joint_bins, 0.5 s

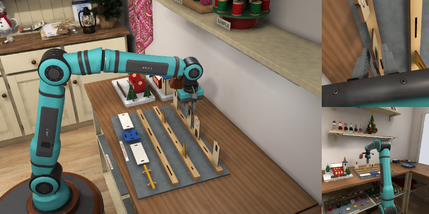R joints 29 11 90 0 79 -99, 680 -340 107, 0 0 -100, -94 34 0, 22. Base. Camera -140 -1181 893, 51 66 -54, 78 -62 -2

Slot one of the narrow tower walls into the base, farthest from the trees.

128 128 127 128 129 128 0 128 128 128
